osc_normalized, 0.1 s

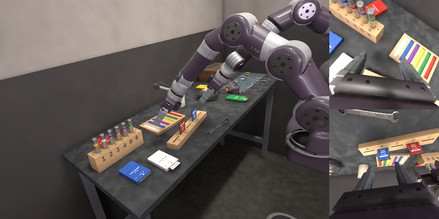R 517 51 162, 60 13 -79, -21 98 0, 59. L 620 268 125, 53 27 -80, 45 -89 0, 94. Base. Camera 4 809 531, 67 -62 -41, -72 -69 -12

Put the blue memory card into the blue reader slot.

[0.048, 0.005, -0.058, 0.000, 0.003, 0.007, -0.25, 0.000, 0.000, 0.000, 0.000, 0.000, 0.000, -1.00, 0.000, 0.000, 0.000]
